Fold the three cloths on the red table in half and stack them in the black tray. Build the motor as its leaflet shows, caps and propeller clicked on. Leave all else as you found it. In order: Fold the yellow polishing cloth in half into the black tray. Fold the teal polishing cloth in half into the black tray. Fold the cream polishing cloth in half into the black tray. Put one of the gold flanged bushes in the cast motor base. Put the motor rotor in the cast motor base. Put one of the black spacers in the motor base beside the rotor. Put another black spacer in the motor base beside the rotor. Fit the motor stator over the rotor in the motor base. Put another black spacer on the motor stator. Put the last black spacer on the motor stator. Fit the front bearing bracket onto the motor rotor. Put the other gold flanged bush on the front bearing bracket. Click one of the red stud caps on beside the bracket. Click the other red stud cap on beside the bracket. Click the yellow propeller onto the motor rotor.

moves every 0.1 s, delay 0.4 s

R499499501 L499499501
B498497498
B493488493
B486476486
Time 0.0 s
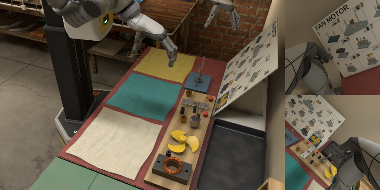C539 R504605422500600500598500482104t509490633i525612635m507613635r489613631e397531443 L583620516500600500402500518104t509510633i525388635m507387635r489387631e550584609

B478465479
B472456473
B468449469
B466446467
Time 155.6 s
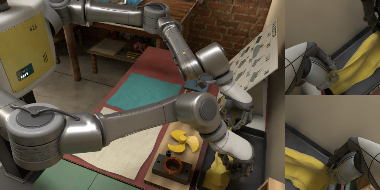C539 R557650352506600503593496464000t518546632i525561635m506561635r489556631e444596333 L571651395500600494414503551000t518454632i525439635m507437634r489442631e508600492

R504506497t501514494 L503506499t501486494
R504507497t501514494 L503507499t501486494
R504507497t501514494 L504507500t501486494
R504508497500500500500t501514494 L505506499t501486494
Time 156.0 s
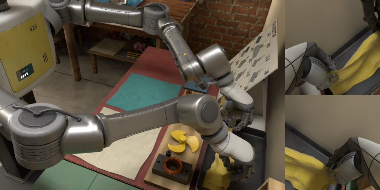C539 R559651352505600504593496464000t518546632i525561635m506561635r489556631e445597334 L572652395500600494414503551000t518454632i525439635m507437634r489442631e508601491

R505507497500500501500t501514494 L506506499500501500500t501486494
R505507497t501514494 L506506499501501501500t501486494
R505507497500500501500t501514494 L506507499t501486494
R504508496t501514494 L506506498t501486494
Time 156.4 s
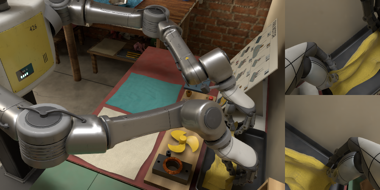C539 R561654351505600504593496465000t518546632i525561635m506561635r489556631e446599336 L573655394500600494414503551000t518454632i526439635m507438634r489442631e508603489

R504507496501500501500t501514494 L506507498500501500500t501486494
R504507496t501514494 L506506499501501501500t501486494
R503506497t501514494 L506505500t501486494
R502504497t501514494 L504503500t501486494
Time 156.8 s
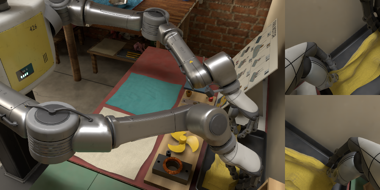C539 R564658350504600504594498465000t518546632i525561635m506561635r489556631e449601340 L576658393499600495414502552000t518454632i526439635m507437634r489442631e507604486

R501502499500500501500t501515494 L503502500t501486494
R500500499t501515494 L501501500500500500500t501486494
Rt501515494 Lt501486494
Rt501514494 Lt501486494
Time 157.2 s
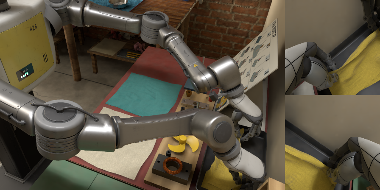C539 R566661348503600505594499465000t518546632i525560635m506561635r489556631e451603344 L579661392497600495415500552000t518454632i525439635m507437634r489442631e507605481

Rt501514494 Lt501486494
Rt501515494 Lt501486494
Rt501512495i498490496m500494497 Lt501488496i498510496r500499500
R498500500t500504498i498496498m500498498r500504500 L499499501t499497499i498505498m500501500r500496500
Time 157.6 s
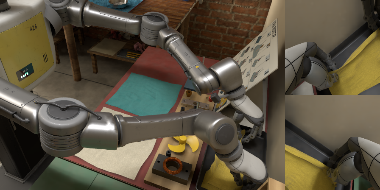C539 R567662348502600505594500465000t518546632i525561635m506561635r489556631e452603347 L580662392497600496415500552000t518454632i525439635m507437634r489442631e506606480

Rt499494502i499502500m500502500r500508500 L500499500t498507502i499498500m500498501r500493500
R499500500t498487502i500507500m500507500r500511500 L502499499t498513502i500493500m500494501r500490500
Rt498489503i500505501m500505501r500507500 L503498499t498511502i500495500m500497500r500495500
R500498501t498491501i500507500m500506500r500507500 L503498498t498509501i500494500m500495500r500495500
R500497500t500498500i500502500m500501500r500502500 L503497498t500502500i500499500m500499500r500499500
R500496500t499496500i500504500m500504500r500505500 L503497498t499504500i500496500m500496500r500496500
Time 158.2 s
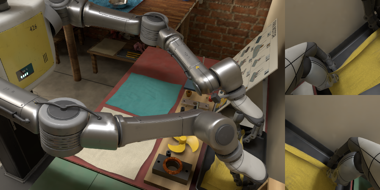C539 R567662347502600505594500465002t517543633i524561635m506562635r489561631e452604347 L580662392497600496415500552004t517457633i524438635m507437635r489437631e506606479

R500495500i500504500m500504500 L504496499t500502500i500498500m500498500
R499494500 L504494498t499505500i500495500m500495500r500494500
R499492500 L503491498t499504500i500495500m500495500r500495500
R498489500 L502488499
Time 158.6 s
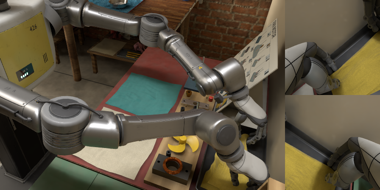C539 R568662347502600505594500465019t516533634i525568635m506568635r489569631e453604348 L583662391497600496415500553019t516467634i525432635m507432635r489432631e505606476

R498486501 L501486500e498490489
R497483501 L499484501t500501500e499489493
R497481501t500499499r500501500 L498480501e499491495
R496479502 L496479502
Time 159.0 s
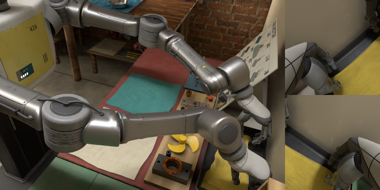C539 R568659347502600505594500465026t515530635i525572635m506572635r489572631e453603349 L585660390497600496415500553030t515472634i525426635m507426635r489425631e504605472

R495478504t500499500i500501500m500501500r500501500 L494478501
R493478504t500499500e499488497 L492478502
R492478504500500499500t500498500i500501500m500501500r500501500e497487493 L491478502
R491479505t500499500m500501500 L491479503499500499500
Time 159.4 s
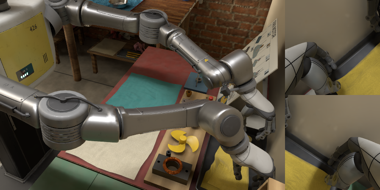C539 R568653347502600505594500465026t515530634i525572635m506572635r489572631e453599348 L585653390497600496415500552032t515473634i525425635m507425635r489425631e505600472

R489480505499500498500t500498500i500501500m500501500r500502500 L489481503499499498500
R488481506m500501500 L488481504499499498500
R488484505500500499500i500501500m500501500 L488483504499499499500
R490487505500500499500 L490487503
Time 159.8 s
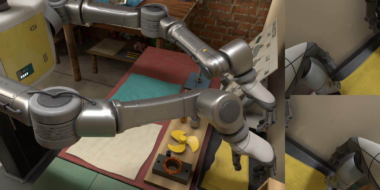C539 R566644349503600505594499465029t515528634i525573635m506573635r489573631e451594344 L583645390497600495415500552032t515473634i525425635m507425635r489425631e506596475

R493492504 L494492502
R496496502 L497496501500500500500
R498499501
hold
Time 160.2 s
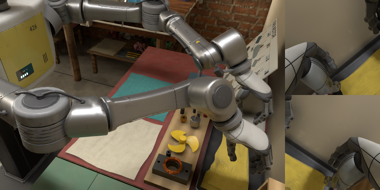C539 R562638350505600504594497465031t515527634i525574635m506574635r489575631e448590338 L579638391500600494414503551032t515473634i525425635m507425635r489425631e507593482

hold
R497496502 L496494502
R495492503 L493489503
R492487505 L489481505500499500500
R489483507 L485476507500498500500e500486510
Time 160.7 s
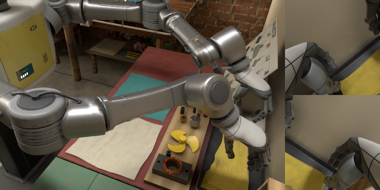C539 R561636351505600504593496465031t515527634i525574635m507574635r489575631e446589337 L578636391500600494414503551032t515473634i525425635m507425635r489425631e507592484

R487480509 L482471510500498500500
R486477511 L480469512500498500500
R486477512e495487497 L480469516
R486478513e497486499 L481471520500498500500
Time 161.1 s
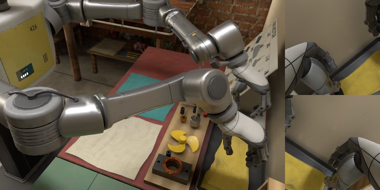C539 R559633352505600504593496465031t515527634i525574635m507574635r489575631e445587335 L575631393500600494414503550032t515473634i525425635m507425635r489425631e508590486

R488478513e497487500 L485472528500498501500
R489479514 L488474535
R490481515 L492479540501499501500
R490485516 L494486542501498501500
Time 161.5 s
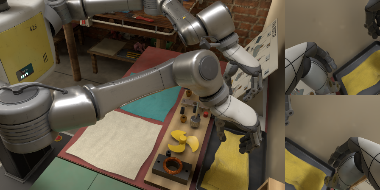C539 R554624357506600504593496465031t515527634i525574635m507574635r489575631e443582333 L567619398501600493412504548032t515473634i525425635m507425635r489425631e508583494

R490487516500499500500 L496492541e494495534
R491489517 L497497540e493497534
R491491519500499500500 L499498541500500500500e492500535
R492493520500498500500 L500499541e492501532
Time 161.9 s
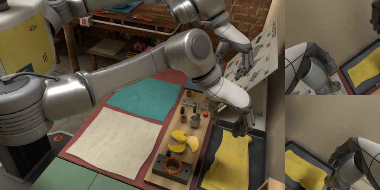C539 R549616363505600503593496465031t515527634i525574635m507574635r489575631e441577332 L563610412501600494411504546032t515473634i525425635m507425635r489425631e507577508

R493494519 L502499537
R495496516 L502499531
R496498512500499500500 L502499522
R497499508 L501500515
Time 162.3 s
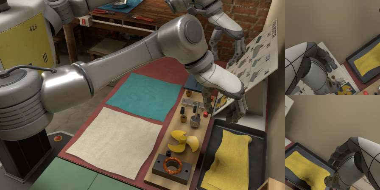C539 R546612370506600503594496466031t515527634i525574635m507574635r489575631e441574332 L562609429501600493411504545032t515473634i525425635m507425635r489425631e504575523

L500499507
hold
hold
hold
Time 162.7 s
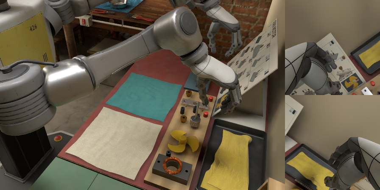C539 R545611376506600503595496468031t515527634i525574635m507574635r489575631e442573334 L564609441501600493411504545032t515473634i525425635m507425635r489425631e500576534

R498499500
hold
L498498498
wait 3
B499501500
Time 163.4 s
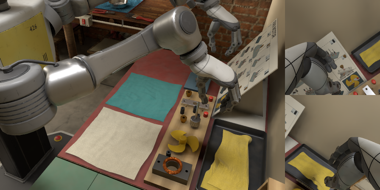C539 R544611377506600503595496468031t515527634i525574635m507574635r489575631e442573334 L564609442501600494411504545032t515473634i525425635m507425635r489425631e499576536

B493506500
B481516500
R497497502500500500500 B470526500
B464531500
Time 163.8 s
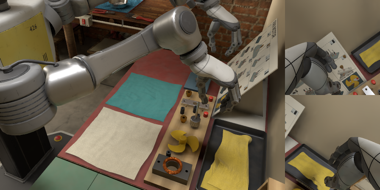C539 R544611377506600503595496468031t515527634i525574635m507574635r489575631e442573334 L564609442501600494411504545032t515473634i525425635m507425635r489425631e500576535

B466530500
B474522500
B487511500
hold
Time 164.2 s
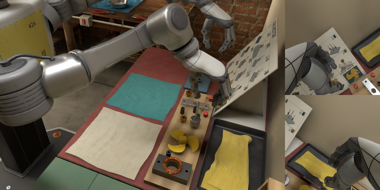C539 R541612383505600504595496468031t515527634i525574635m507574635r489575631e438573342 L560609449501600494411503545032t515473634i525425635m507425635r489425631e495575543

hold
hold
hold
hold
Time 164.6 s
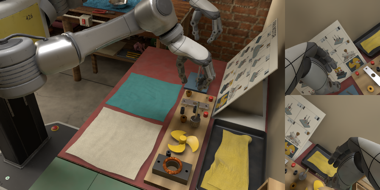C539 R534610399505600503595496468031t515527634i525574635m507574635r489575631e432573355 L553608464501600493411504545032t515473634i525425635m507425635r489425631e489576556

hold
L499500498
hold
hold
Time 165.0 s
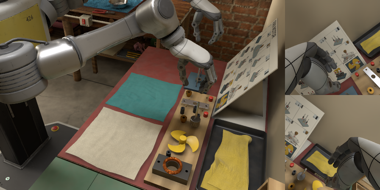C539 R534611397505600504595496468031t515527634i525574635m507574635r489575631e432573355 L553609463501600494411504545032t515473634i525425635m507425635r489425631e489576556

hold
R495500503t500499500i500501500m500501500r500501500 L494500501t500501500r500499500
R491502506500501500500t500498500i500502500m500502500r500502500 L490503502500499500500t500502500i500498500m500498500r500498500
R485505511i500503500m500503500r500502500 L484506505r500498500
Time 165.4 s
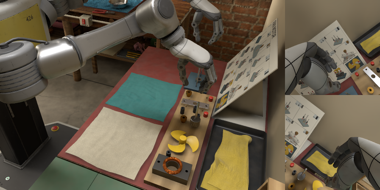C539 R534611397505600504595496468031t515527634i525574635m507574635r489575631e432573355 L554609462501600494411504545032t515473634i525425635m507425635r489425631e489576556

R480507516501502500500t500498500m500502500r500502500 L479509507500498501500
R475510521501502500500t499496500i500504500m500503500r500504500 L473513509500498501500t499504500i500497500m500497500r500497500
R471513525501503501500t500498500i500502500m500502500r500502500 L469517510500497501500t500502500i500499500m500499500r500499500
R470517527501503501500t499495500i500504500m500505500r500504500e501504500 L467520511500497501500t499505500i500496500m500496500r500496500
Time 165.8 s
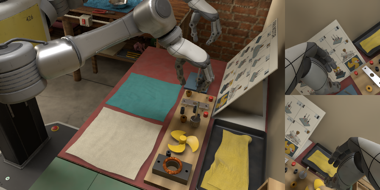C539 R532612399505600503594496467034t515526634i525575635m507576635r489576631e431573354 L551610463501600494410504544034t514474634i525424635m507424635r488423631e489576557

R470519528502503501500i500503500r500503500 L467521511499497501500t499504500i500496500m500496500r500496500
R470520528r500503500 L468523511
R471522528 L469525511500499501500
R472524529i500501500 L469527510e492506514
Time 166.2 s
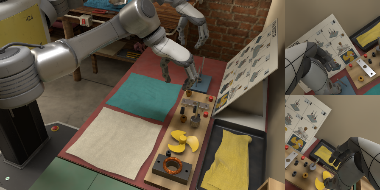C539 R522617408505600504593497464040t514523634i525579635m507579635r489580631e430575352 L540616467500600493409503541039t514477634i525422635m507422635r488421631e486578564

R472527529 L469528510
R473528528 L471530511
R475530526e510516510 L473531510
R478532523e510518511 L477532509
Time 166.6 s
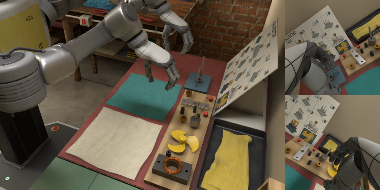C539 R510626420505600506592497461047t513519634i525582635m507583635r489583631e431578353 L527626472500600492408503538047t513481634i525418635m507418635r488417631e482581572

R480533519e509519511 L480533507
R483535515 L483534505
R485536512 L486534504
R489533507 L490531503
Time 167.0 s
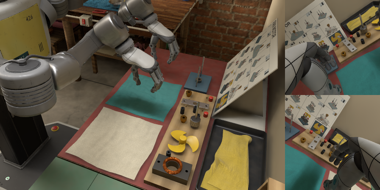C539 R501636430505600506592497462047t513519634i525583635m507583635r489583631e435584356 L517637476500600492408503538047t513481634i525418635m507418635r488417631e478585578

R491528505 L492526503
R494521503 L494519502
R496514502 L496512501
R498507500 L498506499
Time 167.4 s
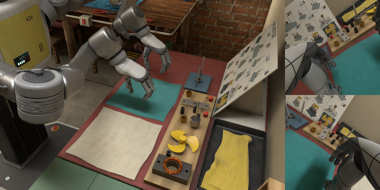C539 R493653438505600506592498462047t513519634i525583635m507583635r489583631e438593360 L510653478500600492408503538047t513481634i525418635m507418635r488417631e477592581

hold
hold
L499498500
hold
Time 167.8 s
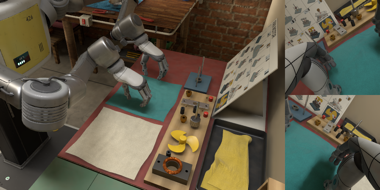C539 R491661439505600506592498462047t513519634i525583635m507583635r489583631e439600361 L508660479500600493408502538047t513481634i525418635m507418635r488417631e476598581

hold
R499499499
hold
R499499499
R499499499
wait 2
R498504500 L500504499
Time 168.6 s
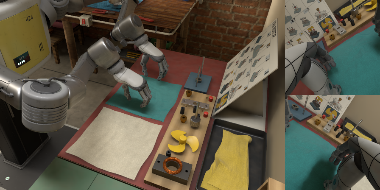C539 R491661439505600506592498462047t513519634i525583635m507583635r489583631e439601361 L508661479499600493408502538047t513481634i525418635m507418635r488417631e476598581

R498508501e501503502 L500508499
R498511501 L500510499500500499500
R499510500 L499510499
R499509500 L498509499
R499507500 L498507499
R498505500 L499505500
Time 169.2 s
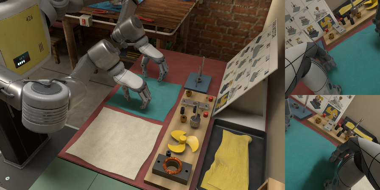C539 R491664439505600506592498462047t513519634i525583635m507583635r489583631e439602361 L509663479500600493408502539047t513481634i525418635m507418635r488417631e476600581

R498503500 L499504500
R499502500 L499502500
L499503500
R499502500
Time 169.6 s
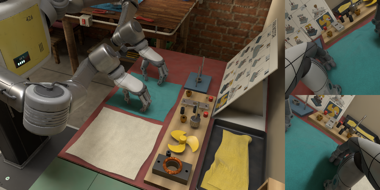C539 R491667439505600506592498462047t513519634i525583635m507583635r489583631e439604361 L508667479500600493408503539047t513481634i525418635m507418635r488417631e477603581

hold
Rr500498500 Lt500498500r500503500
Rt501512498i500493499m500496499r500495500 Lt501493499i500503500m500502500r500506500
Rt502525495i499486498m500492499 Lt500499500i500501500m500501500r500501500
Rt503535490i499482496m500489497 Lt500494500i500502500r500501500
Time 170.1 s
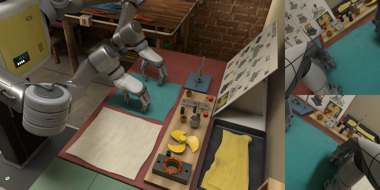C539 R491668439505600506592498462047t514520634i525583635m507583635r489583631e439605361 L508668479500600493408503539047t513481634i525418635m507418635r488417631e477603580

Rt504537485i498479494m499485496r500496500 Lt502476495i499511498m500506499r500502500
R499501500t497482504i501509502m500500501r500501500 Lt504459487i498521495m499511497
Rm500506503 Lt506453482i498523493m499513496r500504500
Rr500503500 Lt497516503i501491502m500498501r500498500
R499500499t498487503m500508503 Lm500493503
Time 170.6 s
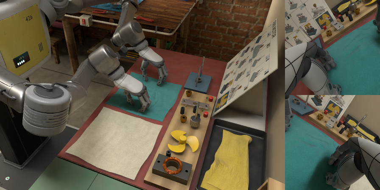C539 R491668439505600506592498462017t517541630i524570633m507579634r489578631e439605361 L508668479500600493408502539045t514480634i525419635m507419635r488420631e477603580

Rt498490502m500507502 Lt494530509m501490504
Rt498490502m500507502 Lm501491503
Rt498490501 Lt498511502m500493502
R499500500t498489501m501506501 L499500500t498511501
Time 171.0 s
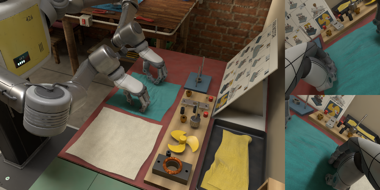C539 R491668439505600506592498462029t515530632i525577635m506574634r489579631e439605362 L509668479500600493408503539000t520447625i523435632m506429632r488424631e477604580

Rt498489501 Lt498512501m500494501
R499500500t498491501 L499500500t498511501m500495501
hold
Rm500501501 Lt498509501
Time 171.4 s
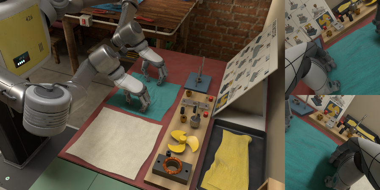C539 R491668439505600506592498462035t515527634i525578635m506578635r489580631e439605361 L509668479500600492408503539033t515470633i525421635m507422635r488421631e477604580

R498499500499500499500t499493500i500501500r500501500 L498500500501500499500t498510501i500499500m500497501r500499500
R497498500497500499500t499494500 L497498501501500498500t498510501m500498500
R496497501497500499500m499500500 L496497501502500498500m500499500
R495497502t500506500i500498500m499497499r500498500 L496498501m500502499
